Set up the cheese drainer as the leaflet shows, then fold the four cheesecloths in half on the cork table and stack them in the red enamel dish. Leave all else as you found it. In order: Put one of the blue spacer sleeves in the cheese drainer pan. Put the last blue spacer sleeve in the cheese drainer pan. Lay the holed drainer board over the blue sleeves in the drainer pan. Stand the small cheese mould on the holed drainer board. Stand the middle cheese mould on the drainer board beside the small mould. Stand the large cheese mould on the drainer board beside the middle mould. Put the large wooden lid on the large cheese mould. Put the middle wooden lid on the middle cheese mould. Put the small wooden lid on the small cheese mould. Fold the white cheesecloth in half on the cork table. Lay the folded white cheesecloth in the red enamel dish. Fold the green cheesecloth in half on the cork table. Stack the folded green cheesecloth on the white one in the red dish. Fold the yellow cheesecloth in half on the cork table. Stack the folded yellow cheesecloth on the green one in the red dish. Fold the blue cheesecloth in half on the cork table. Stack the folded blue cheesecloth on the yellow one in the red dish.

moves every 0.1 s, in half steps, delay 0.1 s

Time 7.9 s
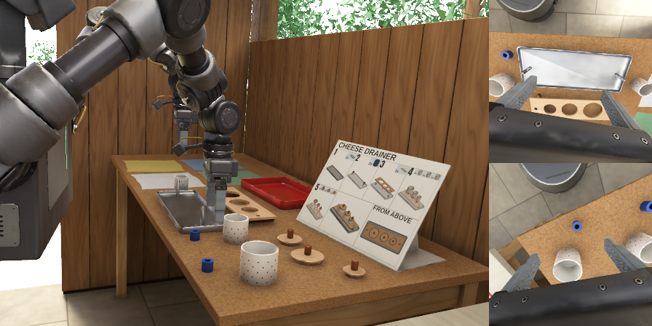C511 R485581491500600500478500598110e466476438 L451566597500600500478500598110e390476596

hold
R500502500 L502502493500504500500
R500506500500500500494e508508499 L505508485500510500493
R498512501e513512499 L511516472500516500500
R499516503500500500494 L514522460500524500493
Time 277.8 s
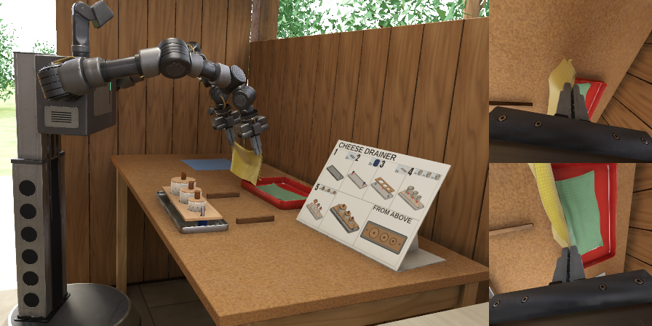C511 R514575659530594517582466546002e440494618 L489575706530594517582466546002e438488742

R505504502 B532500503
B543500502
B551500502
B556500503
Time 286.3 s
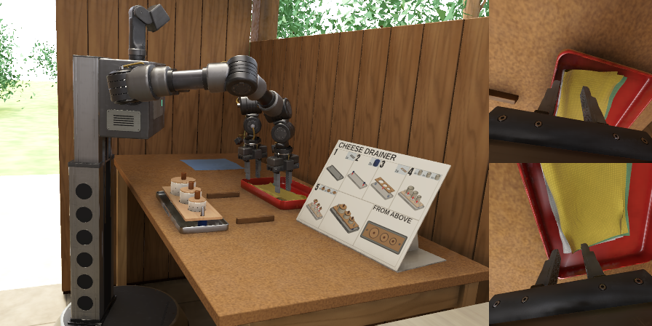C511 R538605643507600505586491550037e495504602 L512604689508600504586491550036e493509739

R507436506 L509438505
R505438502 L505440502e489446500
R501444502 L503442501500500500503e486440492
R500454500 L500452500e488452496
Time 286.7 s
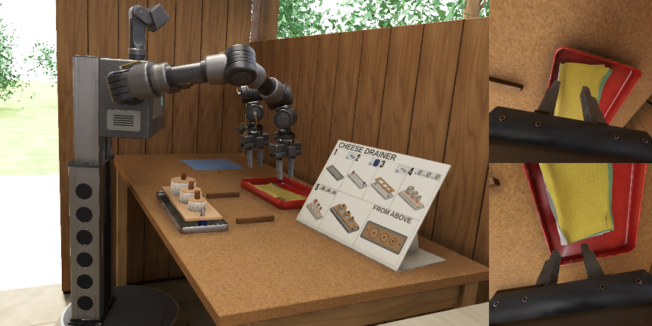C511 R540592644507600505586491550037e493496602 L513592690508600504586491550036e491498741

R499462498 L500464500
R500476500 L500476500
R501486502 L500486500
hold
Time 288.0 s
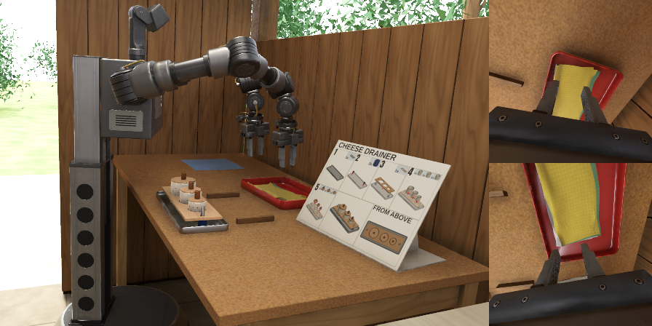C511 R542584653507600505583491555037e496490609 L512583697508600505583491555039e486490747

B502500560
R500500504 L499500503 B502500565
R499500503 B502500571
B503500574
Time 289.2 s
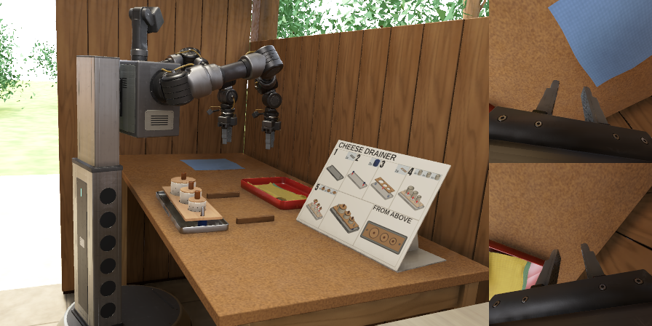C511 R528584753503600508535492593037e518490690 L479584772503600508535491593039e428491796

B502500539
R501500497 L501498497 B501500529
R503500497 L504500499 B501500518
R504500494 L503500497
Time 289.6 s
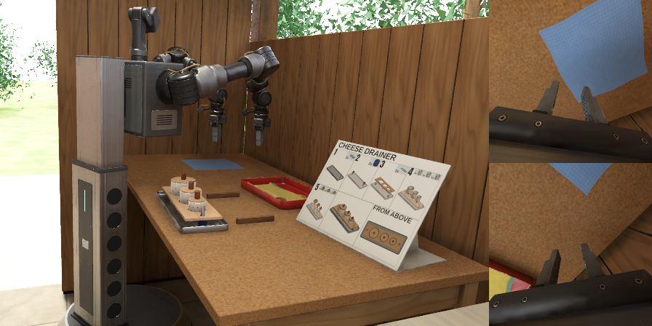C511 R518583771502600508523492597037e516490707 L467584783503600508523491597039e414491801

hold
R501500497
hold
hold
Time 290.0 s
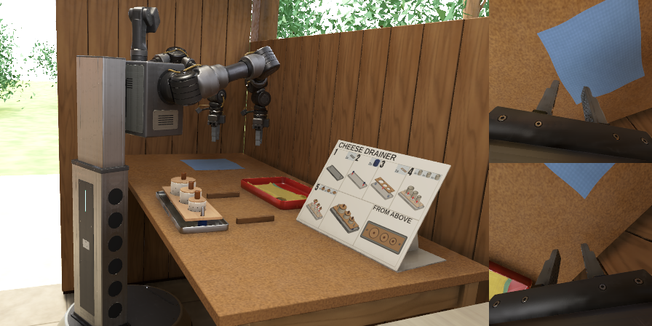C511 R518584772502600508522491597037e516490708 L466584784502600509522491597039e413491801

hold
hold
hold
R487502499500506500500 L492502507500506500500
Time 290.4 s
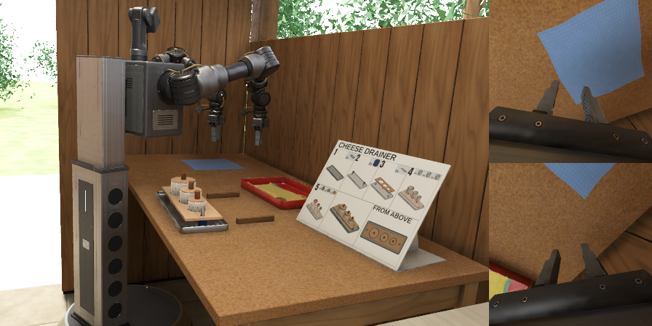C511 R518583772502600508522491597037e516490708 L466584784502600508522491597039e413491801

R470504501498512501500 L482504515498512501500
R451508502498520501500 L472508526498520501500
R438510501498526501503 L466510533498526501500
R427512501499530503500 L459512538499530503500
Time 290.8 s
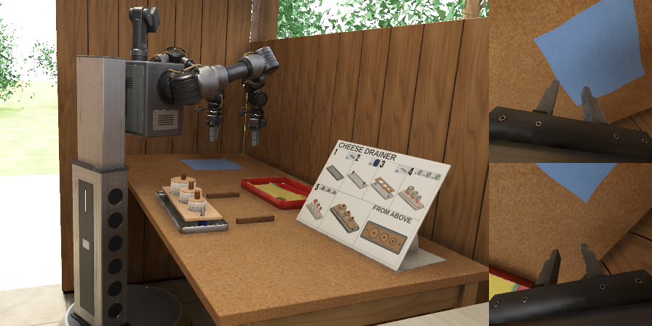C511 R513584772502600508530492595037e515491709 L463584787503600508530492595039e410491804

R422514498499534503500 L454514542497534503500
R418516500497536503500 L453514544497536503500
R416516501496536501500 L454514546496534501500e452498532
R415514501496536501500 L452514547498534501500
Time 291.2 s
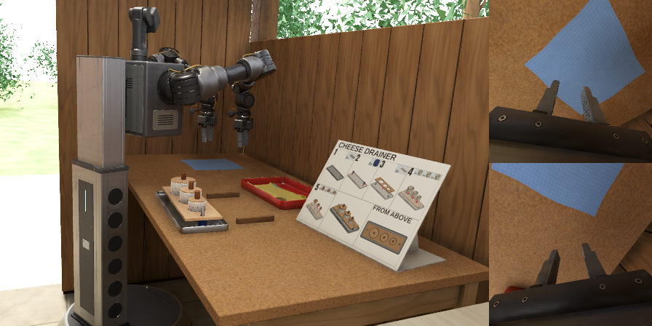C511 R497587772502600506551494586040e512493713 L454587795502600505551494586039e401491811

R416514499497536503500 L451514545499536503500
R418514498497536503500 L452512542499536503500
R416514501499536503500 L455512543497534503500
R416514501498536501500 L453514544497534503500
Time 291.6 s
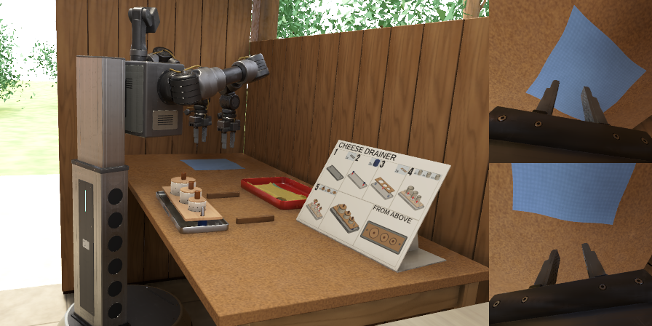C511 R480590772502600503571497570040e506497720 L445590804502600503571496570039e391491817

R416516501496536501500 L451516545497536503500
R415518501497534503500 L449516546498536501500e454502520
R415520501497534503500e451512534 L451518545498534501500e453512523
R429528500498524501500e450504532 L455528539499524503500e457530523
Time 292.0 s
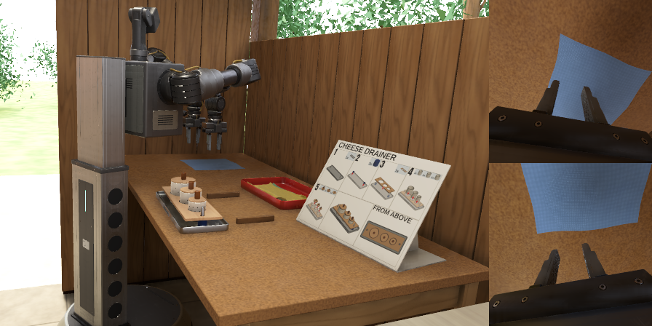C511 R465593772501600501585498552040e498502728 L436593812501600501585499553039e382492821

R444534500500514500500e457514528 L461536532499516503500
R460534501e471522520 L471536524
R475526501501502502500 L482526515
R489514498 L491516506
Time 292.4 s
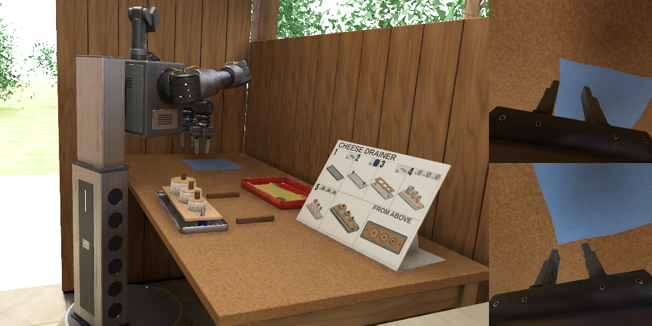C511 R450600772501600500592499539040e490504733 L427600821500600500592500539039e375498825

hold
R499500498
hold
hold
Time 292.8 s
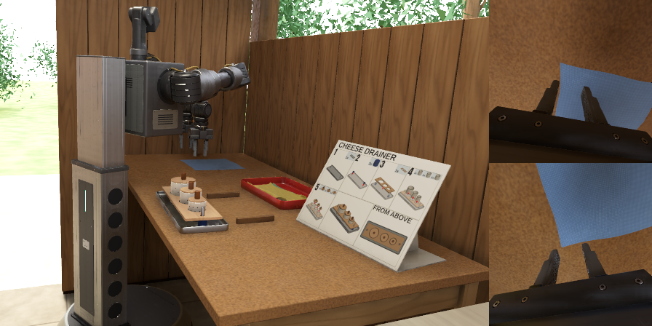C511 R449602772500600500592500539040e489506734 L426602821500600500592500539039e374499826

R501516502500500500503 L502516499500500500503
R503534501 L502534499
R502552499 L503552501
R502560499 L503558501e503558507
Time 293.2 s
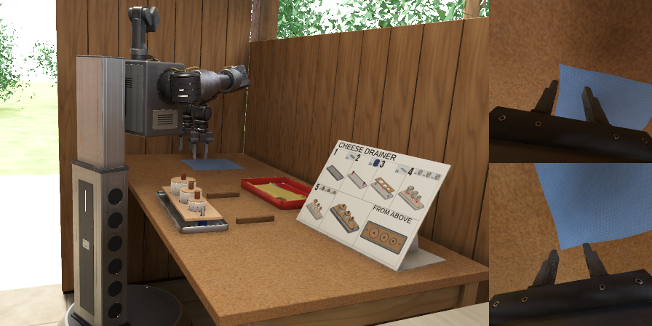C511 R449605772500600500592500539043e489509734 L426605821500600500592500539042e375501826

R500554500 L501554502
R500540500 L498540501
R500524500 L500526500
R499516498 L501516497
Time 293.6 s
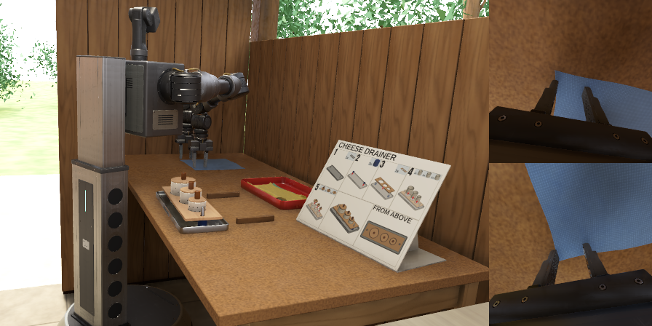C511 R449616772500600500592500539043e488516735 L426616822500600500592500539042e376511827

R500510500 L501510497
R500508500 L500506500
L498504501
R500506500500500500494 L500506500500500500494
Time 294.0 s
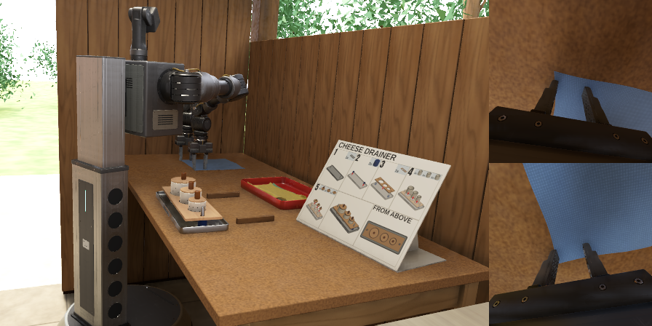C511 R449618772500600500592500539043e487518736 L426618821500600500592500539042e377513827

R502506499
R503506501500500500490 L501506502500500500490
hold
R503506501500500500494 L503506503500500500494
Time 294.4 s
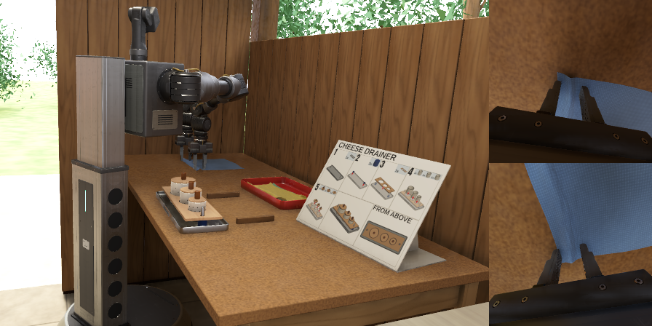C511 R449618772500600501592500539033e487518735 L426618821500600500592500539033e377513827

R505506502
R505506502500500500495 L503506503500500500495
R505506502
R505506502500500500495 L503506503500500500495
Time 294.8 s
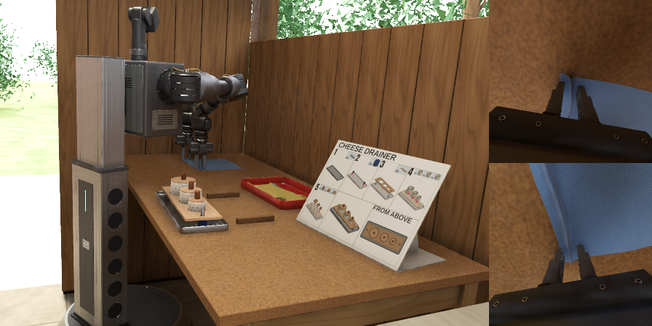C511 R449618772500600501592500539023e488518735 L427618821500600500592500539022e377513827

hold
R504506500498500501495 L503506503500500500495
R505506502 L505506502
R505506502499500498496 L505506502500500500496
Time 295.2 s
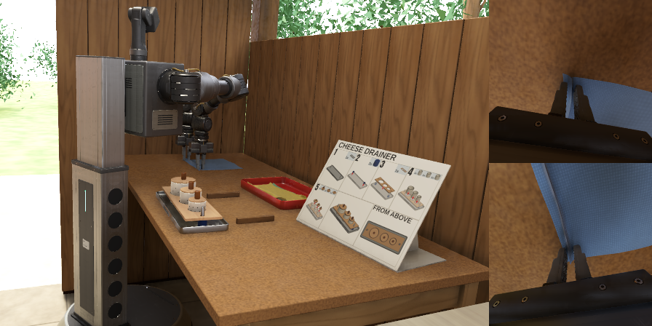C511 R450618773500600500592500539013e488518735 L427618822500600500592500539013e377513827

hold
R504506500500500500497 L503506503499500498497
hold
R505506502500500500504 L503506503500500500505
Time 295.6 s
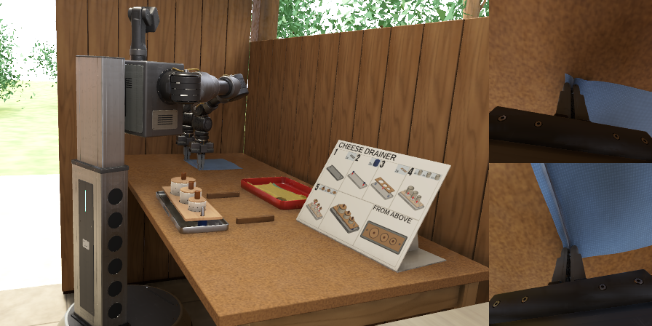C511 R450618773500600500592500539003e488518735 L428618822500600500592500539002e378513827

hold
R505506502500500500495 L503506503500500500495
hold
hold
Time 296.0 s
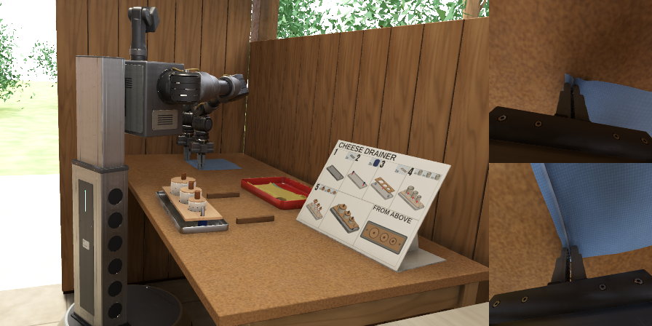C511 R451618773500600500592500539005e488518735 L428618822500600500592500539002e378513827

hold
hold
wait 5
R504500500 L503498503
R505492502 L503490503
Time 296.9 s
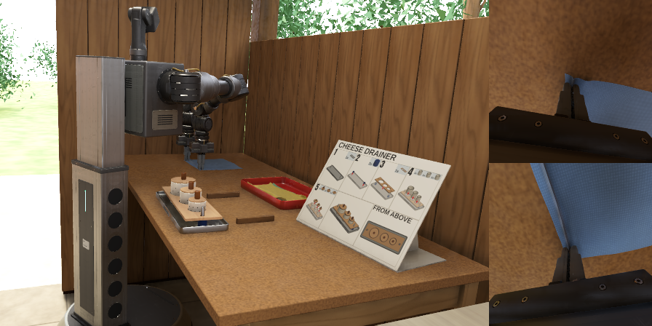C511 R451618773500600500592500539002e488518735 L428618822500600500592500539002e378513827

R508478503 L506478504
R508468503 L506468504
R510462505 L510462505
R516462507 L517462506
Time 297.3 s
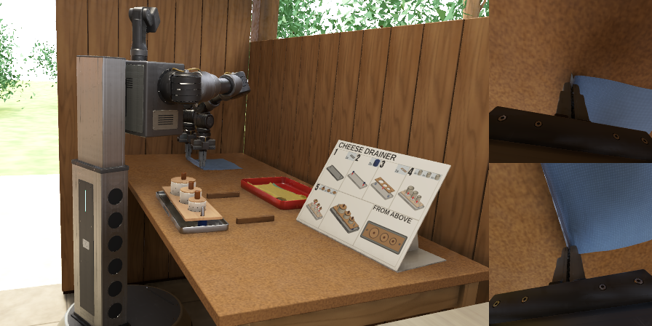C511 R452613774500600500592500539002e489515735 L429613823500600500592500539002e378511827

R523464510 L523466510
R529468512 L529468512
R531472514 L530470512
R531474514 L531472514
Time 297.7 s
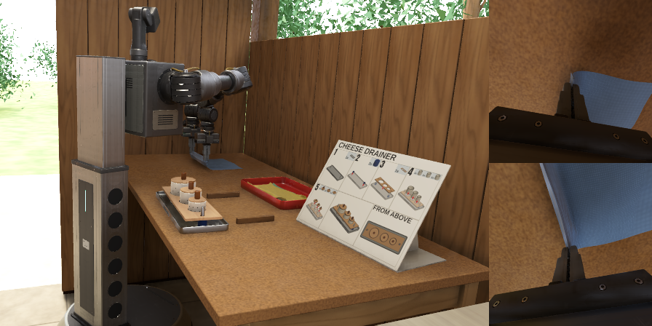C511 R457606776500600500592500539002e491510733 L434606825500600500592500539002e380507825

R532476515 L531476514
R534478517 L534480515
R534486515 L534486515
R529490512 L529490512
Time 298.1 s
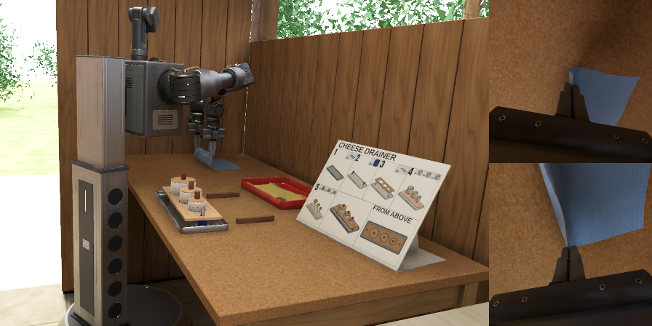C511 R464601779500600500592500539002e493506732 L441601828500600500592500539002e385504823

R521494511 L521494509
R514494508 L514496508
R508498503 L506498504
L503498501
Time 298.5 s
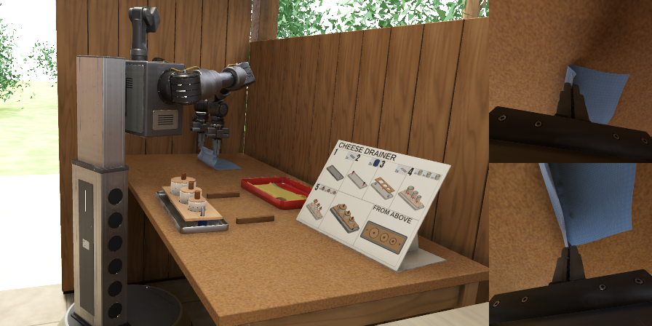C511 R468600781500600500592500539002e493505731 L445600830500600500592500539002e389504821

R500500500
hold
hold
hold
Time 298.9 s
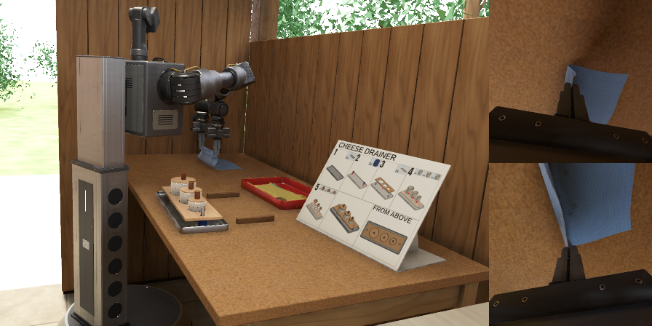C511 R468600781500600500592500539002e493505731 L445600830500600500592500539002e390504821

hold
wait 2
R505502502 L505504502
R513506506 L511506506
R521512509 L519510510
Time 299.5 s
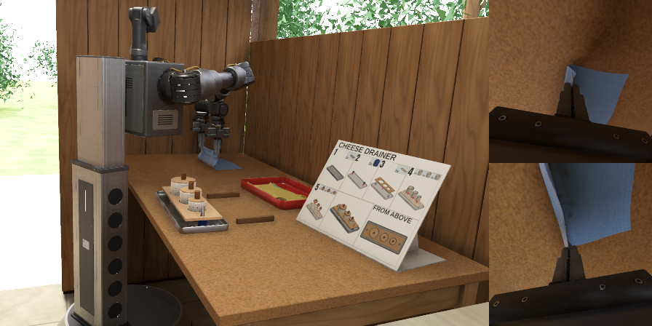C511 R468600782500600500592500539002e493505731 L445600830500600500592500539002e390504821

R529516512 L527514513
R532520515 L532520515
R533524517 L533524517
R532530515 L529530514
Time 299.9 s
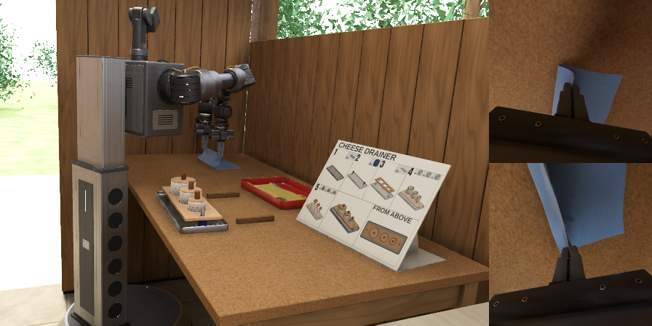C511 R473603784500600500592500539002e493508732 L450603833500600500592500539002e396507818

R527532513 L525532514
R521532509 L519532510
R514528508 L514528508
R510522505 L508522503
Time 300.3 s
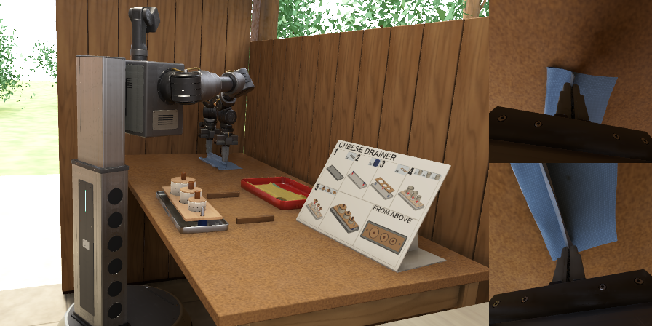C511 R479610787500600500592500539002e492513733 L455609835500600500592500539002e403514815

R505516502 L503516503
L501508502
R500502500
L500500500
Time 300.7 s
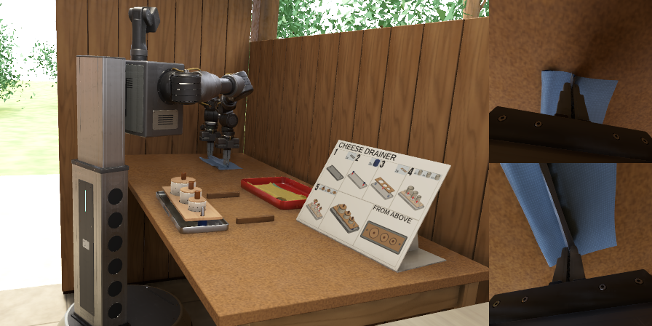C511 R480613788500600500592500539002e492516733 L456613836500600500592500539002e404517813

hold
hold
R500500500500500500512 L500500500500500500512
hold
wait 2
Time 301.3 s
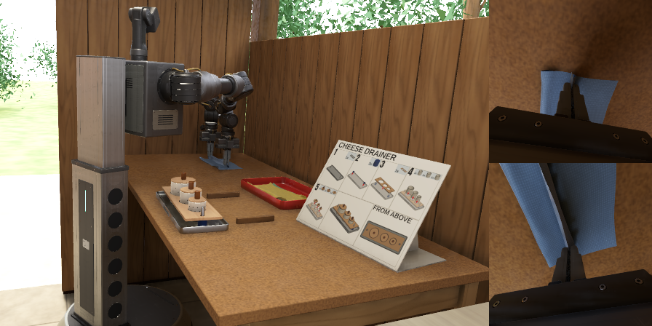C511 R480613788500600500592500539003e492516733 L457613836500600500592500539002e404517813

hold
hold
R500498500500500500516 L500498500500500500516
R500496500 L500496500
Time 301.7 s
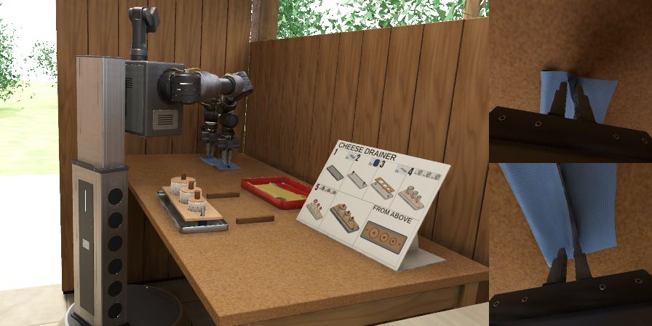C511 R480613788500600500592500539014e492516733 L456613836500600500592500539014e404517813

R499492498500500500516 L500492500500500500516
R499486498 L499486498
R497476499 L497476497
R495464498 L495464498
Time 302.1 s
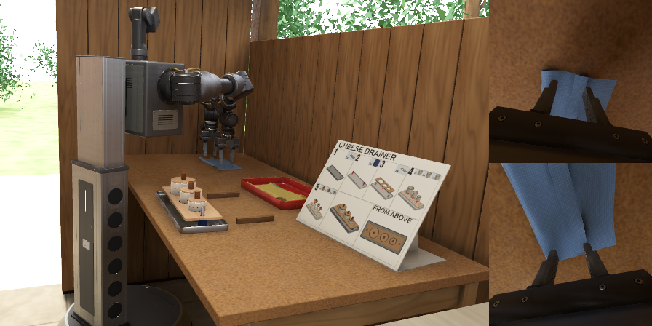C511 R480612787500600500592500539044e492515733 L457612836500600500592500539044e404516814

R490456495 L490454495
R484450491 L484450491
R477450490500500500503 L477450490500500500503
R473454487 L470454488
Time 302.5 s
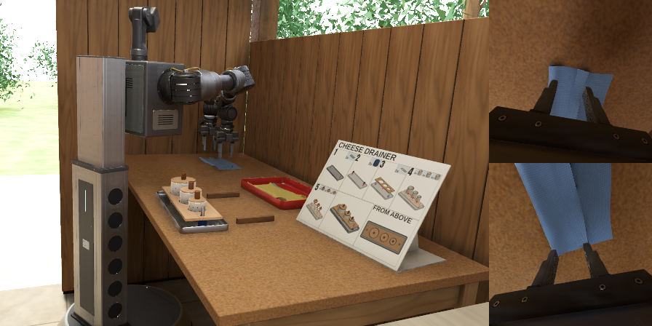C511 R478604787500600500592500539044e493509732 L455603835501600500592499539044e400509816

R469464486 L469462486
R469472486 L469472486
R471482488e492480501 L472482489
R479490491 L479490491
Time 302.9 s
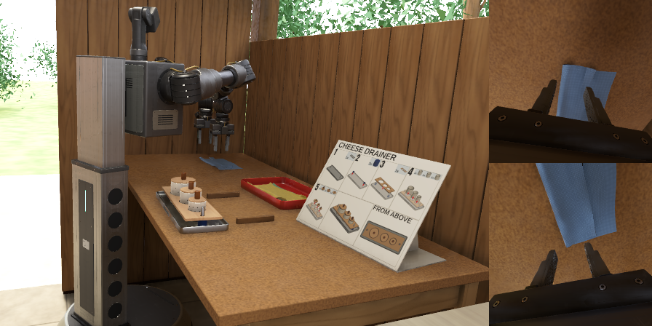C511 R472596784500600500592500539047e493503731 L448595833501600501592499539047e392503819

R487494494 L487496494
hold
R500500500
hold
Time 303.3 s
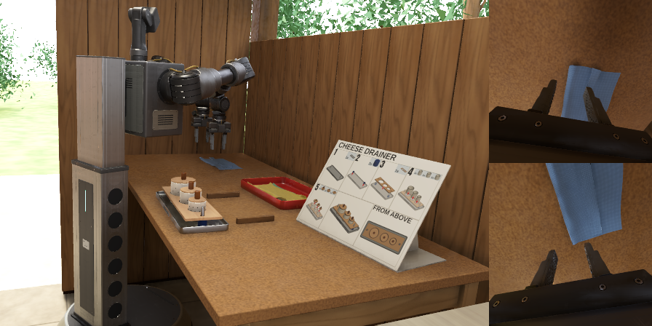C511 R469594783500600500592500539047e493501731 L445594832501600500592499539047e389501821

hold
R503508501500500500493 L504506500500500500493
R508516503500500500481 L510516503500500500481
R516526507 L517528504
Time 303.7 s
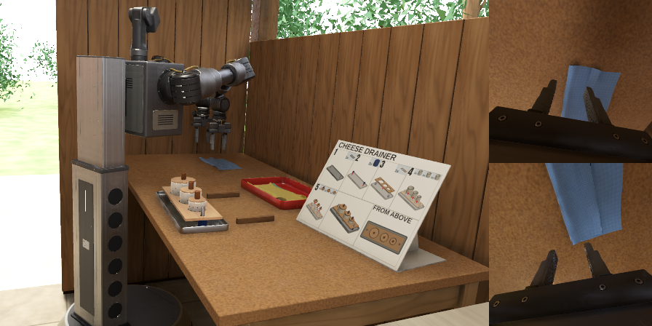C511 R470595783500600500592500539047e493501731 L446594832500600500592500539047e389502821

R523534510500500500469 L520534507500500500475
R527540513 L525540509
R527544513500500500484 L527544509500500500486
R526546511 L525548509
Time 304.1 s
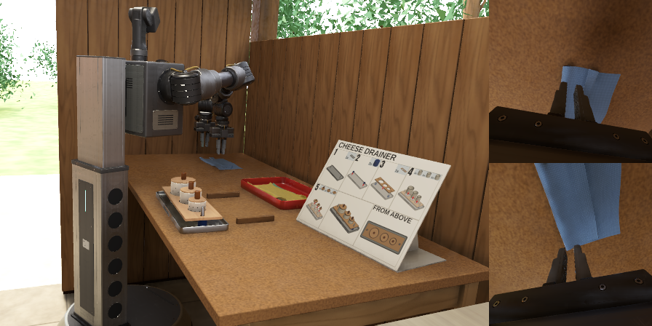C511 R474601785500600500592500539014e492506732 L450601833500600500592500539014e395507819

R523548508 L523548508
R514546508 L515546505
R506540504 L508538503
R501528502 L503528501
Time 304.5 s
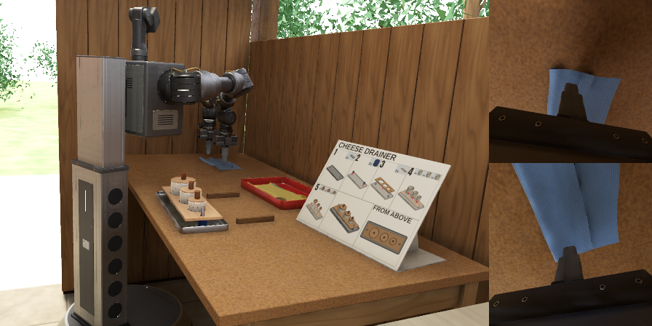C511 R478610787500600500592500539000e491513733 L454610835500600500592500539000e401515816

R500520500 L500520500
R502516499 L500514500
R501514497 L500512500
R500510500 L500510500
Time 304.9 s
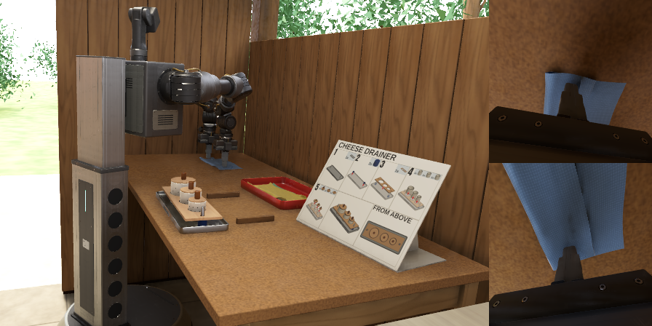C511 R478616787500600500592500539000e491517734 L455616835500600500592500539000e402519815

R500506500 L499508498
R500504500 L499506498
R500502500500500500510 L500504500500500500510
R503502501500500500509 L504502500500500500509
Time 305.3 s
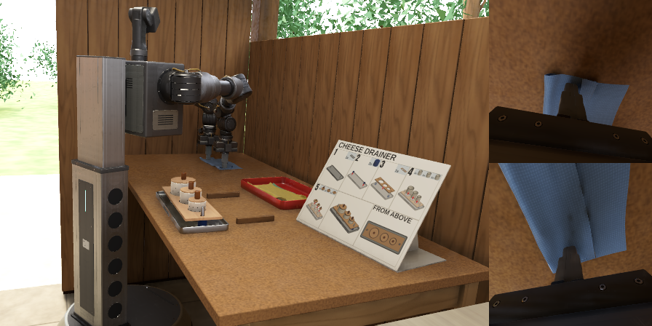C511 R478618787500600500592500539000e490518734 L454618835500600500592500539000e402520815

R508502503500500500515 L508500503500500500515
R510502503 L508500503
R510502503500500500513 L508502503500500500513
R508502503 L508502503
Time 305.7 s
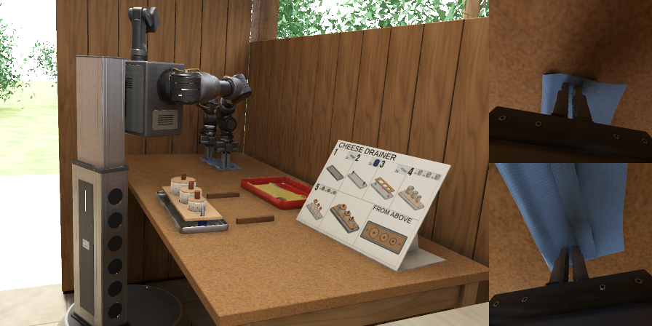C511 R479618788500600500592500539011e490519734 L456618835500600500592500539013e404521814

R506502504500500500506 L508500503500500500506
R508502503 L508502503
R508502503500500500506 L508502503500500500506
R508502503 L508500503
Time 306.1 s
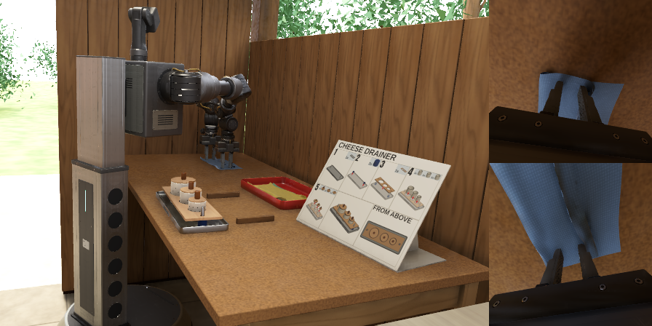C511 R481618788500600500592500539027e490519734 L457618836500600500592500539027e406521812

R508502503500500500506 L507502502500500500506
R508502503 L508502503
R507502502500500500507 L508500503500500500506
R507502502 L508502503
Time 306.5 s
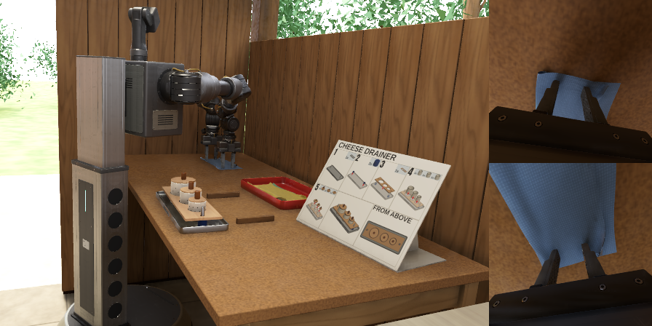C511 R482618789500600500592500539039e490519734 L458618836500600500592500539039e407522811

R508502503500500500506 L505502502500500500506
R508502503 L506500504
R506502504500500500506 L508502503500500500506
R506502504 L508502503
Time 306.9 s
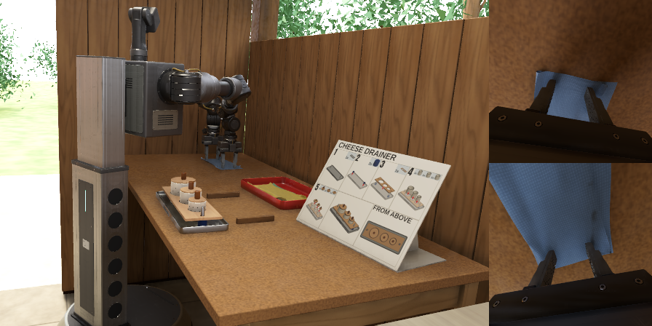C511 R484618789500600500592500539051e489519734 L460618837500600500592500539051e409523810

R508502503 L507500502
hold
R503500501 L503500501
R500494500 L501494502
